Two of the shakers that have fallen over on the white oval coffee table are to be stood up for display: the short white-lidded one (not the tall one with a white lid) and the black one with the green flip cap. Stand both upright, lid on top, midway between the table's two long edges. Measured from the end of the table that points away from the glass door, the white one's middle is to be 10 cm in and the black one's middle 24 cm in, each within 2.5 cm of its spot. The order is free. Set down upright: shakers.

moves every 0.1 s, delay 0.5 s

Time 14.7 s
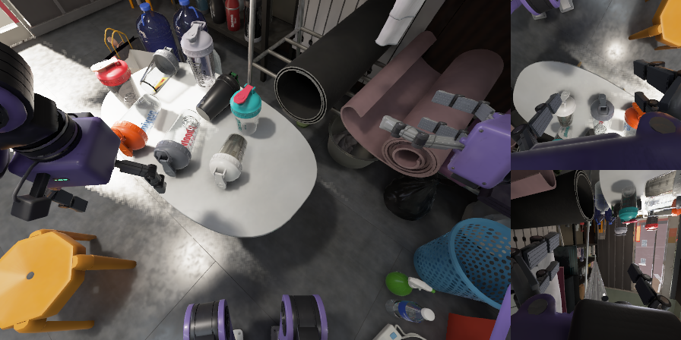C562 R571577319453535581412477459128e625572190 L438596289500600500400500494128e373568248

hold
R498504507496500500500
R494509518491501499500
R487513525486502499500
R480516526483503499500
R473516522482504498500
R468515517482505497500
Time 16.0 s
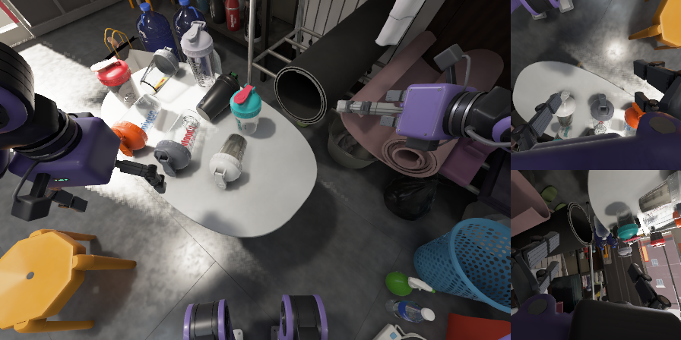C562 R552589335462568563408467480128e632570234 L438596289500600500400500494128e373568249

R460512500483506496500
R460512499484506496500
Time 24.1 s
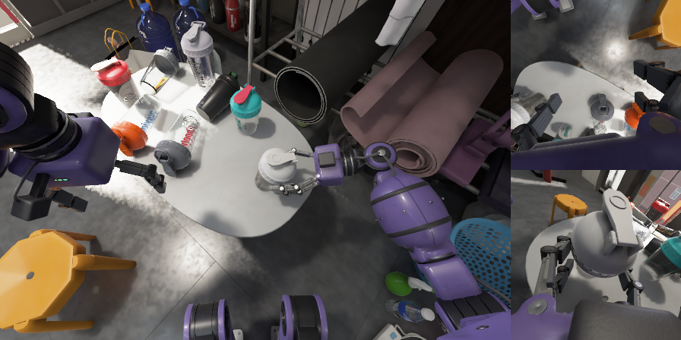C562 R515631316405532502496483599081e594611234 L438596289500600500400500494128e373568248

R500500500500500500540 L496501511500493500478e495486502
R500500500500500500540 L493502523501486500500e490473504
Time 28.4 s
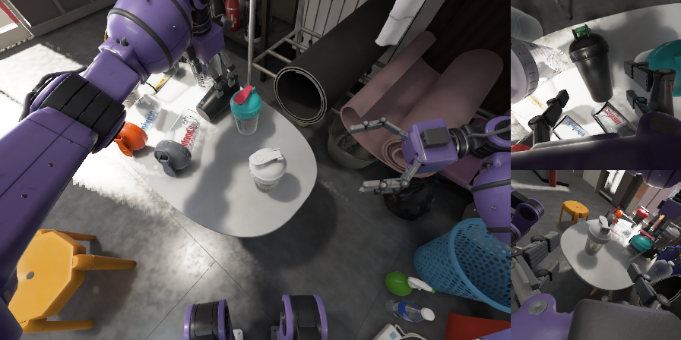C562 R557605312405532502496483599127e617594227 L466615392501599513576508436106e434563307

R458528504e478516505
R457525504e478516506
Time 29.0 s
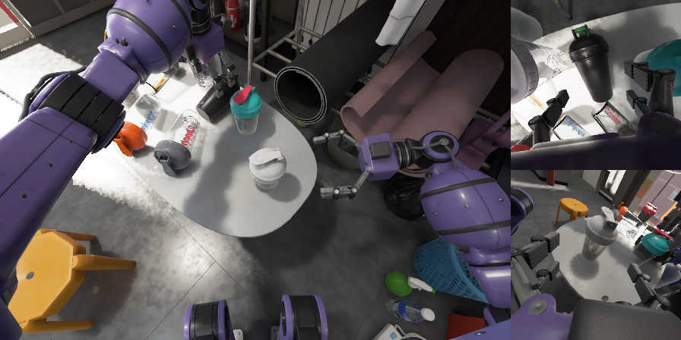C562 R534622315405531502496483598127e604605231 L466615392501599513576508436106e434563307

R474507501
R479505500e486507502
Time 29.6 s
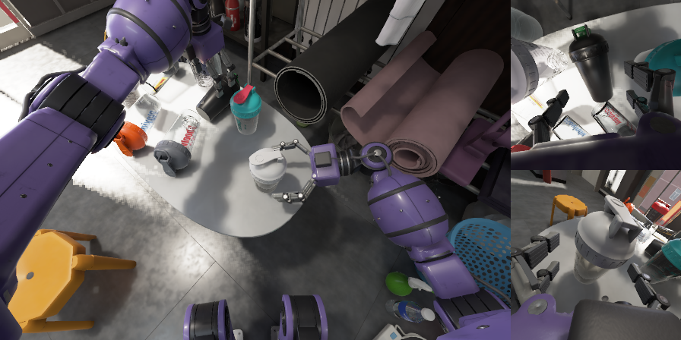C562 R510631317405531502496483598127e593612235 L466615392501599513576508436106e434563307

R500500500500500500460
R500500500500500500460
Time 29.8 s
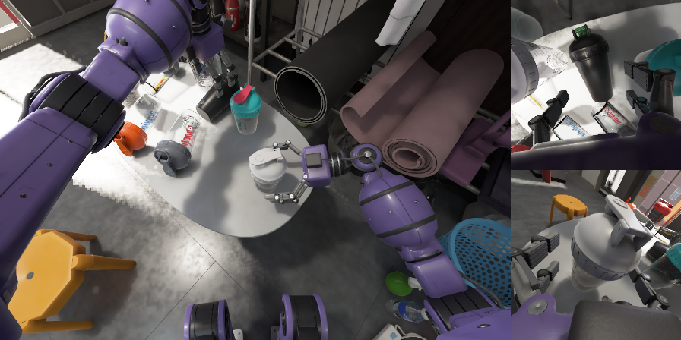C562 R506632317405531502496483598127e590613235 L466615392501599513576508436106e434563307

R500500500500500500460
hold
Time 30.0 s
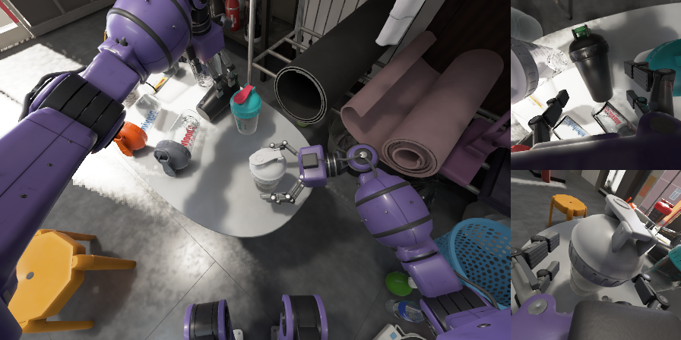C562 R506633317405532502496483598127e589613235 L466615392501599513576508436106e434563307

R500500500500500500460
R500500500500500500460
R500500500500500500475
hold
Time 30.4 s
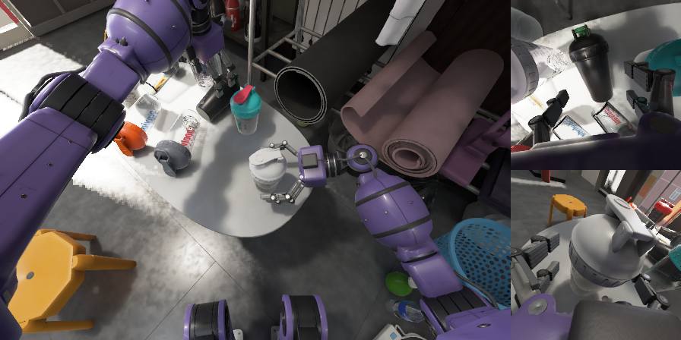C562 R505633317405532502497483598124e589613235 L466615392501599513576508436106e434563307

hold
hold
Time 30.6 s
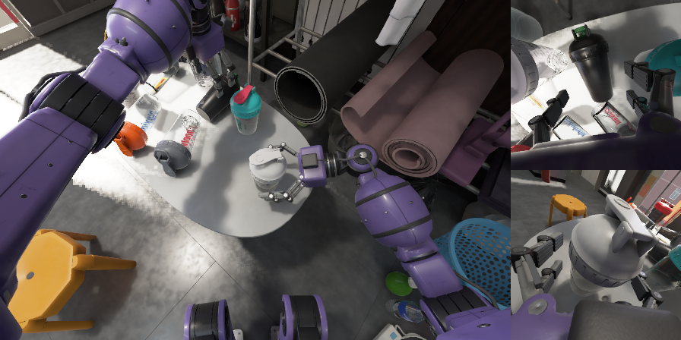C562 R505633317405532502497483598091e589613235 L466615392501599513576508436106e434563307

R506495500
R513491500
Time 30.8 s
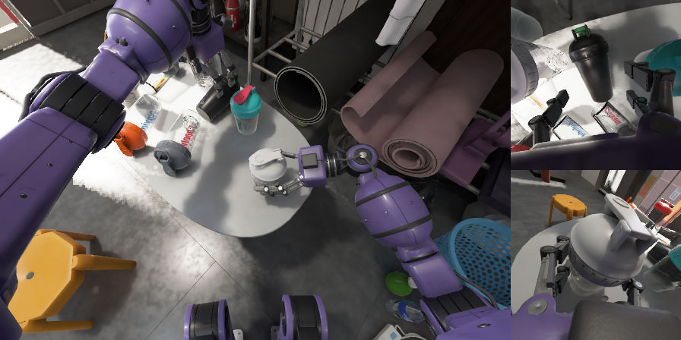C562 R505633317405532502497483598080e589613235 L466615392501599513576508436106e434563307

R515494499
R513500499
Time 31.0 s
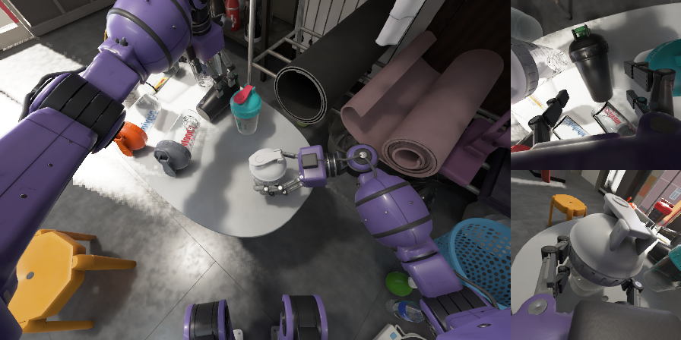C562 R505633317405532502497483598080e589613235 L466615392501599513576508436106e434563307

R508502500
hold
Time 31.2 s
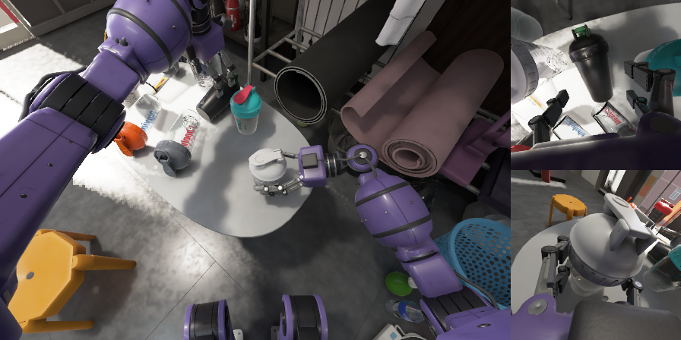C562 R506632317405532502496483599079e590613235 L466615392501599513576508436106e434563307

hold
hold
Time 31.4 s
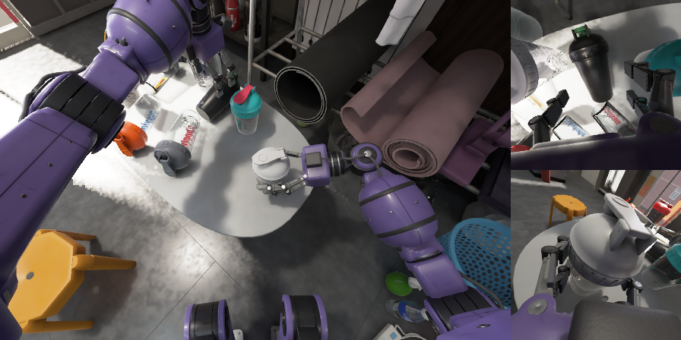C562 R509630317405532502497483599079e592612234 L466615392501599513576508436106e434563307

R500502500
R500505500
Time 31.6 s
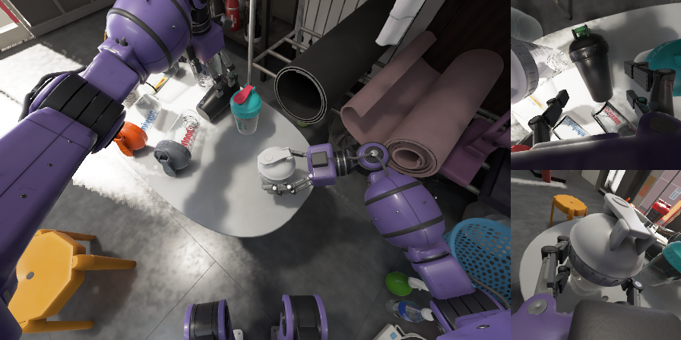C562 R512631316405531502497483598079e593612234 L466615392501599513576508436106e434563307

R500505500
R500503500500500500540
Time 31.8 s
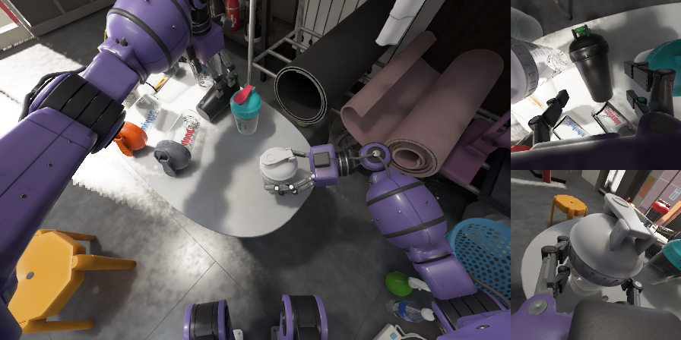C562 R512631316405531502497483598079e593612234 L466615392501599513576508436106e434563307

R500501500500500500540
R500501500500500500540
R500501500500500500540
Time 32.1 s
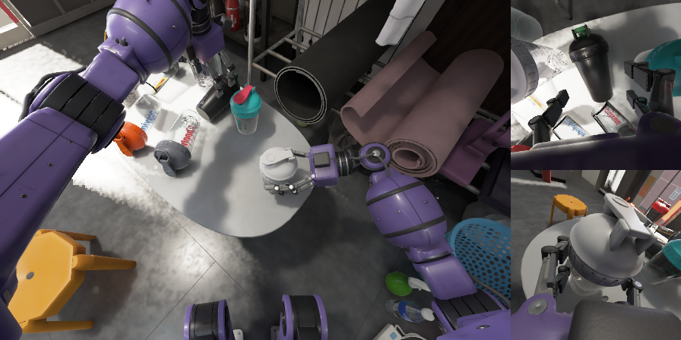C562 R512632316405532502496483598079e593612234 L466615392501599513576508436106e434563307

R500500500500500500540
hold
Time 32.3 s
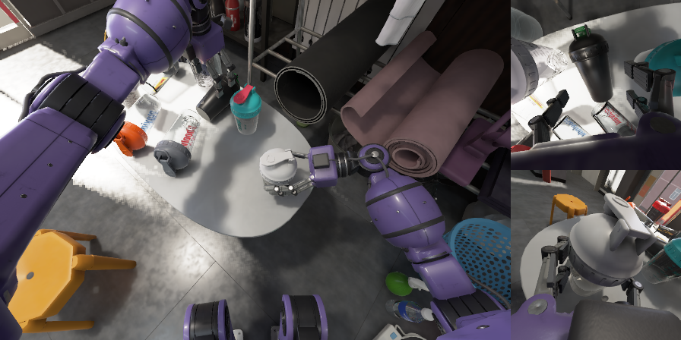C562 R512633316405531502497483598079e593612234 L466615392501599513576508436106e434563307

hold
hold
